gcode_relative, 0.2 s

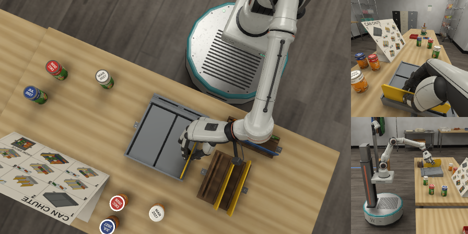R 759 -31 102, 54 -5 -84, -6 -100 1, 0, tips 21 55 176, 34 75 178, 8 77 178, -14 61 79, -31 59 72. Base. Camera 824 -67 1220, -15 -6 -99, -40 91 1

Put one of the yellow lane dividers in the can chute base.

G91 G1 X0.0 Y0.3 Z-4.2
